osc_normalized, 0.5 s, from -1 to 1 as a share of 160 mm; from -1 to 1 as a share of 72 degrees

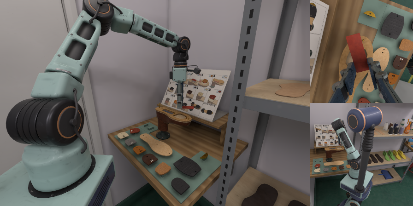R 455 -329 1049, 0 -2 -100, -98 20 0, 29. Base. Camera -234 -275 1284, 94 11 -32, 10 -99 -4

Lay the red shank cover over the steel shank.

[0.509, 0.428, -0.089, 0.002, -0.007, -0.340, 0.72, 0.000, 0.000, 0.000]
